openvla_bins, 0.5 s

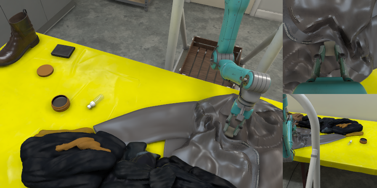R 376 148 955, -18 82 54, -87 -39 29, 29. Camera 894, 1 -63 -78

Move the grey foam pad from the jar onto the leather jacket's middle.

128 133 135 128 128 128 76
